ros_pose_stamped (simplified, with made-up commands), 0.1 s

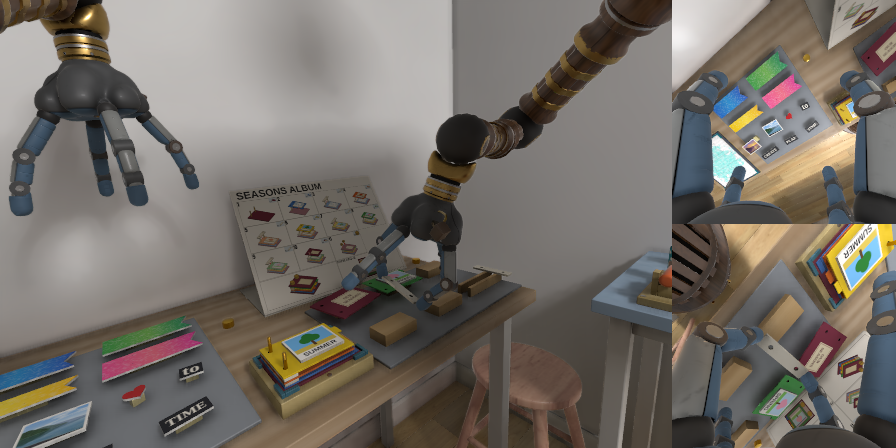R 419 57 886, 30 24 -92, 95 -5 29, 85, tips 0 -53 179, 141 0 162, 0 52 179, -140 0 162. L 623 462 1110, 5 -4 -100, 14 -99 4, 195, tips 0 110 179, 110 0 179, 0 -110 179, -110 0 179. Base. Camera 32 482 1125, 79 -58 -19, -60 -80 -8
right_pose: {position: {x: 0.4187, y: 0.0569, z: 0.8858}, orientation: {x: 0.698, y: 0.689, z: 0.194, w: 0.019}}
right_gripper: {position: 0.0851}
right_thumb: {thumb_x: 0.0000, thumb_y: -0.0530, thumb_z: 0.1792}
right_index: {index_x: 0.1408, index_y: 0.0000, index_z: 0.1620}
right_middle: {middle_x: 0.0000, middle_y: 0.0517, middle_z: 0.1787}
right_ring: {ring_x: -0.1401, ring_y: 0.0000, ring_z: 0.1618}
left_pose: {position: {x: 0.6233, y: 0.4623, z: 1.1104}, orientation: {x: 0.997, y: 0.068, z: 0.021, w: 0.020}}
left_gripper: {position: 0.1954}
left_thumb: {thumb_x: 0.0000, thumb_y: 0.1098, thumb_z: 0.1788}
left_index: {index_x: 0.1099, index_y: 0.0000, index_z: 0.1788}
left_middle: {middle_x: 0.0000, middle_y: -0.1099, middle_z: 0.1788}
left_ring: {ring_x: -0.1099, ring_y: 0.0000, ring_z: 0.1788}
base: {forward: 0.0000, left: 0.0000, turn_left: 0.000}

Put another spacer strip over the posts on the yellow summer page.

right_pose: {position: {x: 0.4210, y: 0.1085, z: 0.8882}, orientation: {x: 0.697, y: 0.688, z: 0.204, w: -0.001}}
right_gripper: {position: 0.0819}
right_thumb: {thumb_x: 0.0000, thumb_y: -0.0514, thumb_z: 0.1790}
right_index: {index_x: 0.1408, index_y: 0.0000, index_z: 0.1621}
right_middle: {middle_x: 0.0000, middle_y: 0.0497, middle_z: 0.1782}
right_ring: {ring_x: -0.1401, ring_y: 0.0000, ring_z: 0.1617}
left_pose: {position: {x: 0.6232, y: 0.4622, z: 1.1105}, orientation: {x: 0.997, y: 0.068, z: 0.021, w: 0.020}}
base: {forward: 0.0000, left: -0.0001, turn_left: 0.000}
